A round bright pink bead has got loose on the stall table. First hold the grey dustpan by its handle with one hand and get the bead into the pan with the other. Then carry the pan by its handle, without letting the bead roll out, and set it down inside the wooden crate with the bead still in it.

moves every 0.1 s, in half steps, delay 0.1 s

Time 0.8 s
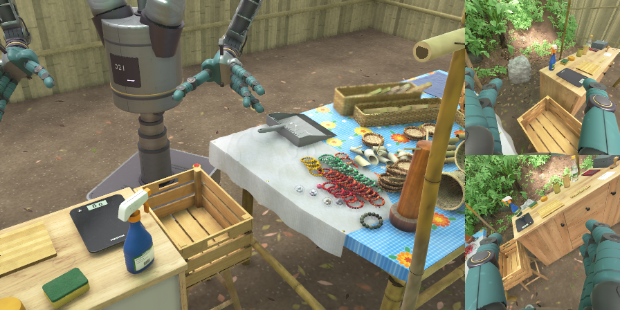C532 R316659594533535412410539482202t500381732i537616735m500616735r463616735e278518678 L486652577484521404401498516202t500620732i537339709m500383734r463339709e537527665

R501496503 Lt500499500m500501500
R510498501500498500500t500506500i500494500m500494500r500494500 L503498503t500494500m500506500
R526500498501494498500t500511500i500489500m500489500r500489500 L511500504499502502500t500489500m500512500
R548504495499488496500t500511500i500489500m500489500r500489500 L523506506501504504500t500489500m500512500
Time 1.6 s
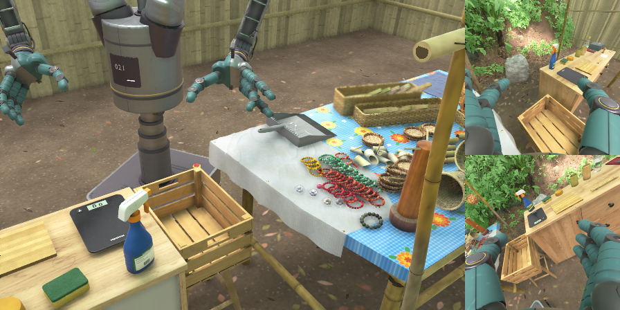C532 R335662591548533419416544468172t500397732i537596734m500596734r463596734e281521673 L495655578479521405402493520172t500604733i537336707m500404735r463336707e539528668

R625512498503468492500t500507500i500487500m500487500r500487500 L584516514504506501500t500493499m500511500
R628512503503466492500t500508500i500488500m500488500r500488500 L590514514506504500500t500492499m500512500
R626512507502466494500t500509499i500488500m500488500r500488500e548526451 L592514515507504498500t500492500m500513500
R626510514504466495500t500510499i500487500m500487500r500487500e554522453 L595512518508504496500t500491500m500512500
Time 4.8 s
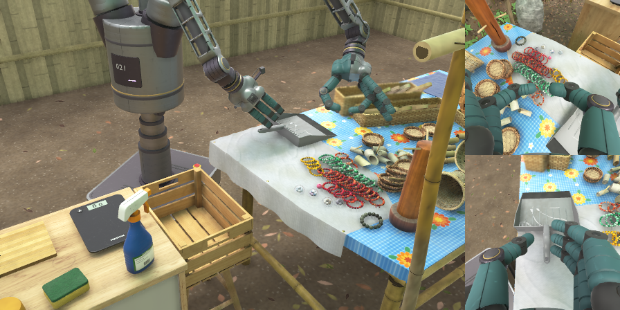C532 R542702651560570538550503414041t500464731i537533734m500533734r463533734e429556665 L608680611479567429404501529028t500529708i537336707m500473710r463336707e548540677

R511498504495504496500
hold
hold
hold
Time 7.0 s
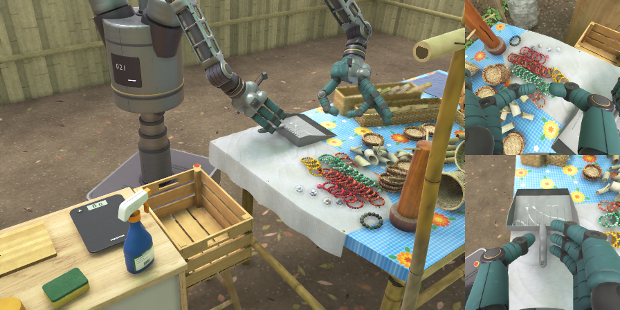C532 R543709650561571535550500413034t500469731i537531734m500531734r463531734e431563665 L605683605477573435408505539028t500529708i537336707m500473710r463336707e545538671

R497534501t500500502i500497501m500497501r500497501 L471520448518524479500
R499522502t500502501i500496500m500496500r500496500 L472520446518524479500
R497516503t500504500i500496500m500496500r500496500 L472522446518524479500
R499506502498500499500t500505500i500495500m500495500r500495500 L472524446518524479500
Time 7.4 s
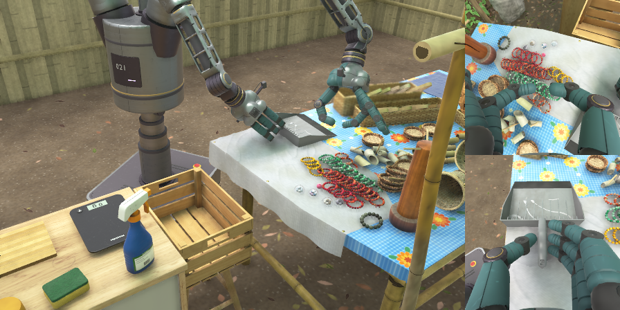C532 R543717649561571535550501413026t500471732i537526734m500526734r463526734e432571664 L599688594478583449418513555028t500529708i537336707m500473710r463336707e539536660

R499500502i500496500m500496500r500496500 L470528445516524478500
Rt500500501i500495500m500495500r500495500 L471530448516522478500
Rt500499500i500495500m500501500r500495500 L471530448518522479500e462524436
Ri500495500m500501500r500495500 L470532445518524479500
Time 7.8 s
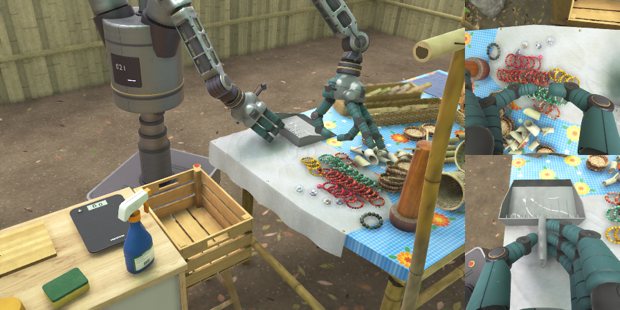C532 R543718649561571535550500413020t500474732i537520734m500522735r463520734e431572664 L593695582483591462431516571028t500529708i537336707m500473710r463336707e531538647

Ri500495500r500495500 L470536445516524478500
Ri500495500r500495500 L470536445516524478500
Ri500495500r500495500 L471538448517522476500
Ri500495500r500495500 L472540452516520478500e434554420
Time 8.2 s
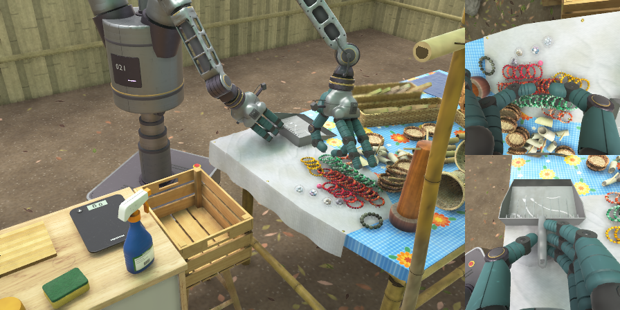C532 R543718649561571535550500413021t500474732i537514734m500523735r463514734e432571664 L587704571491597476448516584028t500529708i537336707m500473710r463336707e522543633

Rt500505498i500498499m500497499r500498499 L474540459513518481500e435560425
Rt500514495i500494497m500492497r500495497 L479540468510516484500e445564437
Rt500522491i500490495m500488496r500492496 L487540477506512487500e463564454
Rt500523490i500487494m500487495r500492496 L491540489504506493500e485558476
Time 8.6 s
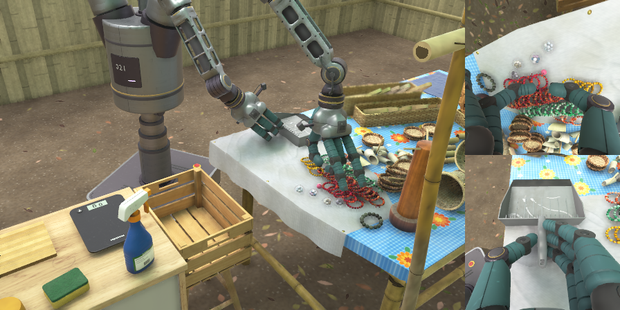C532 R543718649561571535550500413018t500475731i537513735m500522734r463509733e432571664 L583713561501599487462512592028t500529708i537336707m500473710r463336707e509553619

Rt500520491i500487494m500485495r500494497 L494534498501502496500
Rt500519492i500486494m500483494r500496499 L497524503
Rr500497499 L499516504
L499508504
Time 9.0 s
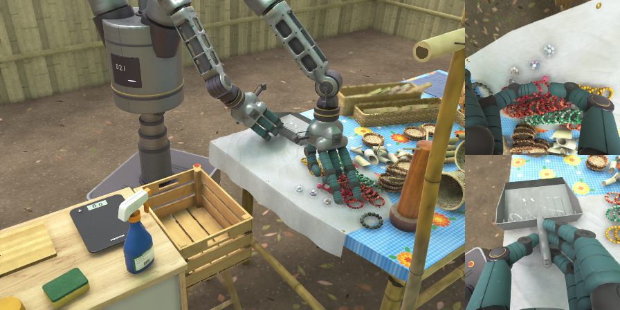C532 R543719649562571535549500413016t500479730i537512734m500523735r463503730e431571664 L581722559503599489466511593028t500529708i537336707m500473710r463336707e506561615

hold
R497498501
hold
hold
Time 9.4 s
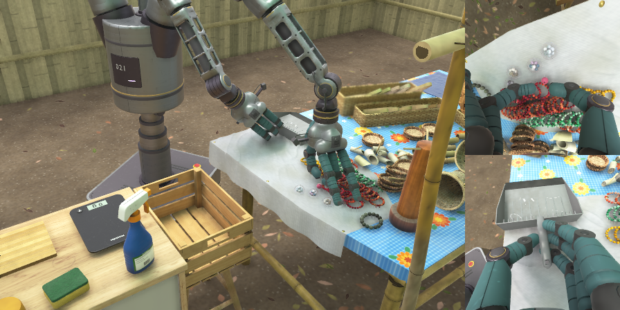C532 R543719649562571535550500413016t500479730i537512734m500523735r463503731e431571664 L581723559503599489466512593028t500529708i537336707m500473710r463336707e507562615

R499496504
L499498502
L499500502501502498500
L499504504
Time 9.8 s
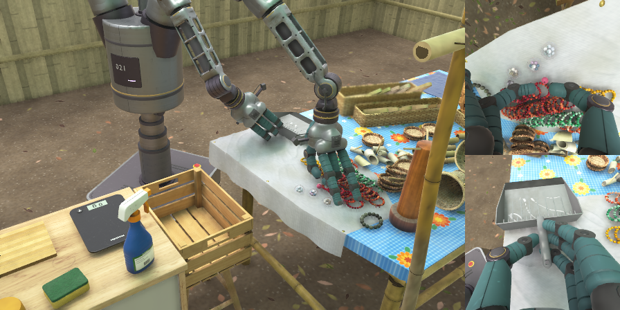C532 R543719649562571535550500413016t500479730i537512734m500523735r463503731e431572664 L582724559503599489466512593028t500529708i537336707m500473710r463336707e507562615

L497506503498504499500
L499508504
L499506504498502499500
Rt500518493m500482493 L497506501501502498500
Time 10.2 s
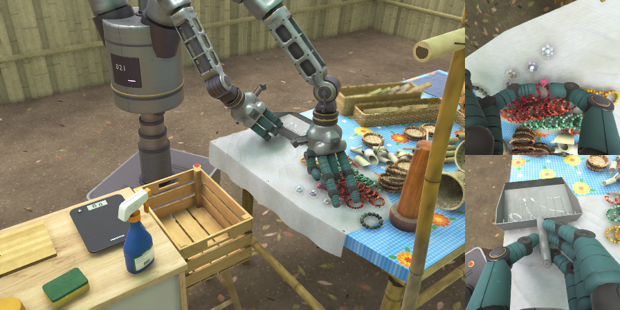C532 R543719649562571535550500413016t500479730i537512734m500523735r463503731e431572664 L582726560504599488468512594028t500529708i537336707m500473710r463336707e507563615

L497506501501502498500
L497506501
L499506504
L499508504
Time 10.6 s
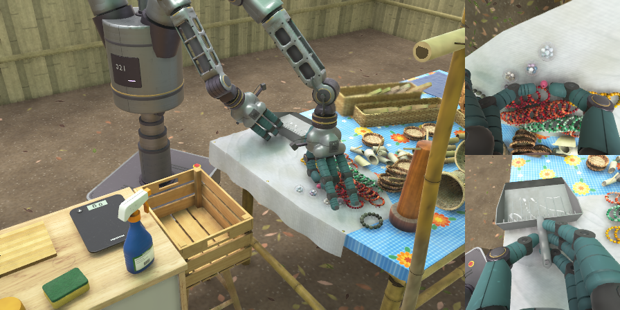C532 R543719649562571535550500413016t500479730i537512734m500523735r463503731e431572664 L581728559504599489469512594028t500529708i537336707m500473710r463336707e507565615

L499508502
L499506502
L499506502
L499506504
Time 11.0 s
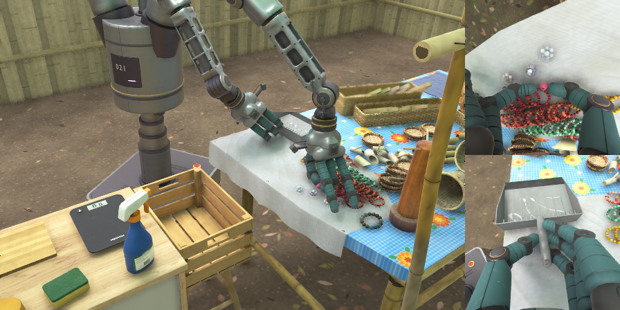C532 R543719649562571535550500413016t500479730i537512734m500523735r463503731e431572664 L581731559504599489469512594028t500529708i537336707m500473710r463336707e507568614

L499494502
hold
Lt500501501
hold
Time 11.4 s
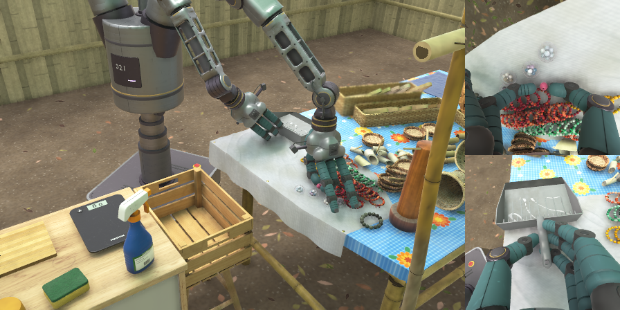C532 R543719649562571535550500413016t500479730i537512734m500523735r463503731e431572664 L582731559504599489469512594028t500529707i537336707m500473710r463336707e507568614

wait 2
Lt500498500m500502500
Lt500495500m500505500
hold
Lm500504500
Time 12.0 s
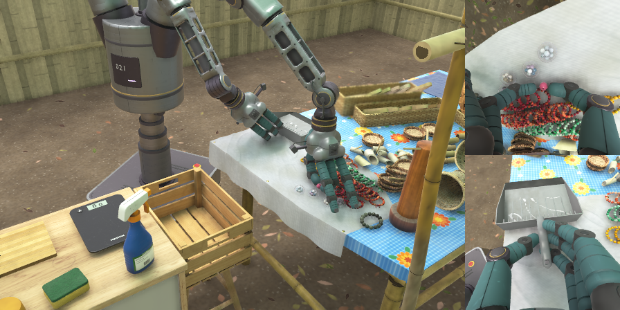C532 R543719649562571535550500413016t500479730i537512734m500523735r463503731e431572664 L582731559504599489469512594024t500527707i537336707m500475710r463336707e507568614

Lt500497500m500504500
Lt500497500m500504500
Lt500497500m500504500
Rt500517493m500481492r500498499 Lt500496500m500504500
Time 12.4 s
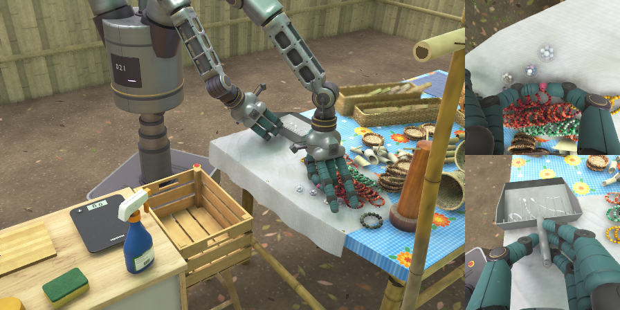C532 R543719649562571535550500413016t500479730i537512734m500523735r463503731e431572664 L582731559504599489469512594015t500523708i537336707m500480710r463336707e507568614

Lt500496500m500504500
Lt500499499i500500501m500502499r500500501
Lt500498498i500506505m500505497r500506505
Lt500498498i500509508r500509508
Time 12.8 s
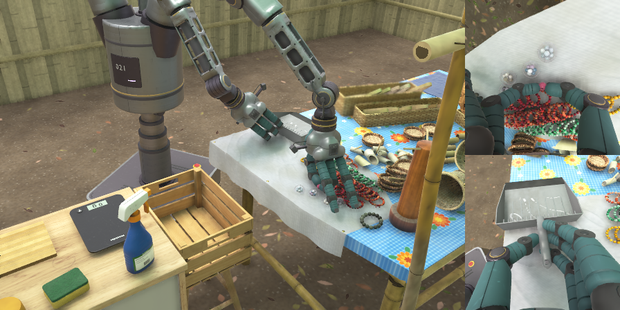C532 R543719649562571535550500413016t500479730i537512734m500523735r463503731e431572664 L582731559504599489469512594011t500521708i537335706m500482711r463335706e507568614

Lm500505498
L499490504
L499482504i500499499r500499499
L497470503
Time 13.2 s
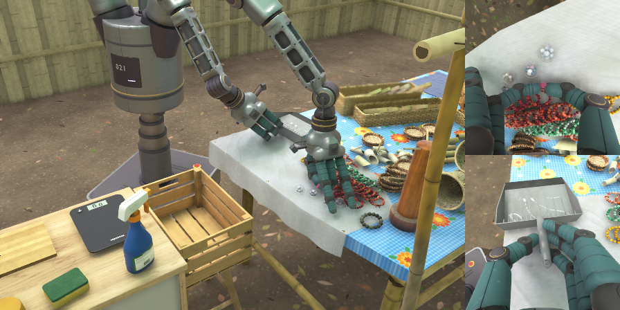C532 R543719649562571535550500413016t500479730i537512734m500523735r463503731e431572664 L582731560504599489469512594008t500520707i537347716m500484710r463347716e507567614

L499456502t500497499i500500499m500505498r500500499
L499444502i500500499r500500499
L499438504t500496498i500501500m500506497r500501500
L497444501i500499499m500507497r500499499
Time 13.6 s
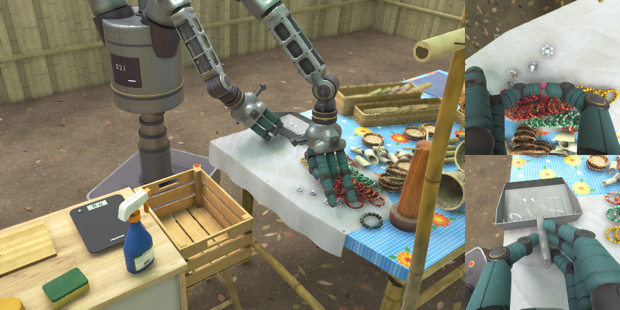C532 R543719649562571535550500413016t500479730i537512734m500523735r463503731e431572664 L582723560505599488469513594008t500520707i537354721m500484710r463354721e505560614

L499458502t500495498i500498498m500508496r500498498e504490506
L499478504i500497498r500497498e509504505
Li500498498r500498498e506514500
L497496503
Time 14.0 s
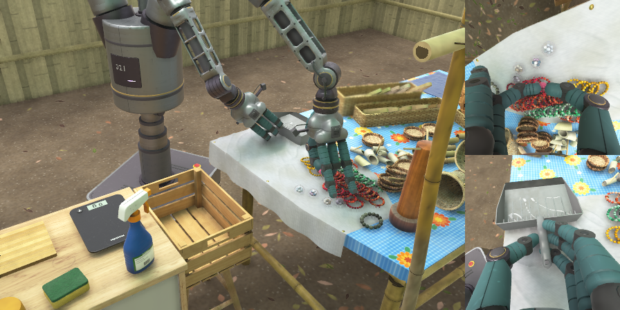C532 R543719649562571535550500413016t500479730i537512734m500523735r463503731e431572664 L582714560505599488469513594008t500520707i537360726m500484710r463360726e505553616

hold
L499494504i500495497r500495497
L501490511500498500500
L503486522500496500500
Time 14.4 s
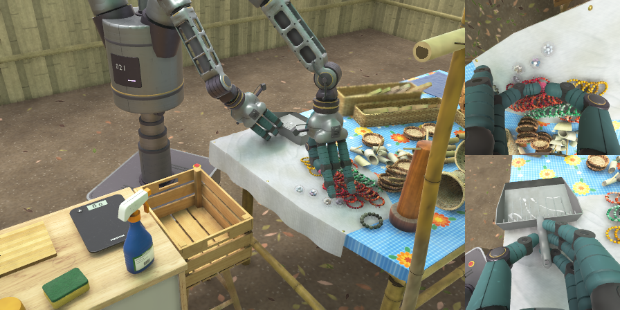C532 R543719649562571535550500413016t500479730i537512734m500523735r463503731e431572664 L581715560504599489469512594008t500520708i537364728m500484710r463364728e505554615

L507478541499492502500
L510472558499488502500
R499496504 L514462577500484500500
L514458589500480500500
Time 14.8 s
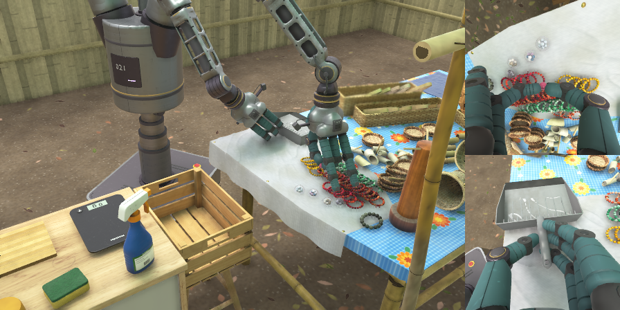C532 R543719649562571535550500413016t500479730i537512734m500523735r463503731e431572664 L583711567505599489463512592008t500520708i537358725m500484710r463358725e505548618

L516456596499478502500e519456532
Rt500516494m500480492 L518460601501478503500e522460535
L520466604503478503500e521468532
L517470605503476503500
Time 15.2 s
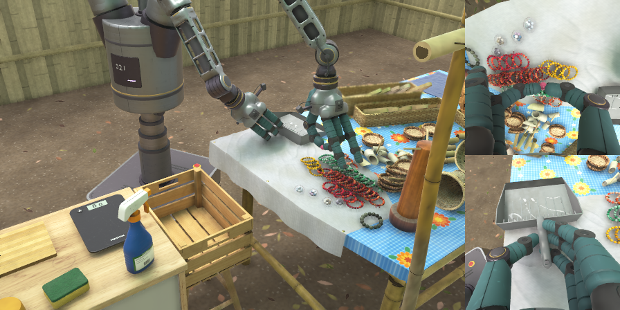C532 R543719649561571535550500413016t500479730i537512734m500523735r463503731e431572664 L587703587507599488450514585008t500520708i537358724m500484710r463358724e508534625

R497496501 L518478608501476503500
L518484608501476503500
L520486608504476501500e526492530
L518488608502476501500e528494531
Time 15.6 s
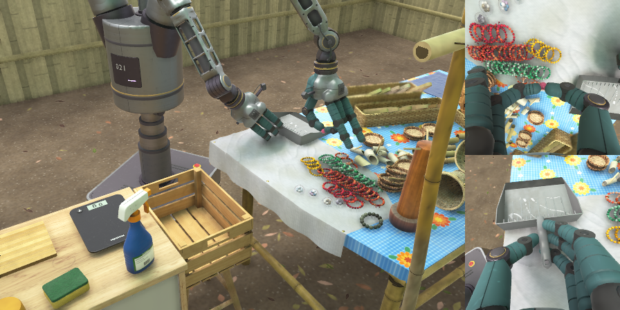C532 R543719649561571535550500413016t500479730i537512734m500523735r463503731e431572664 L591699609509599490435514575008t500520708i537358724m500484710r463358724e512526633

L516490607501476503500e526496528
L512492608501476503500e526498528
L503500602501472503500e523500525
L489508600502470501500e522502522
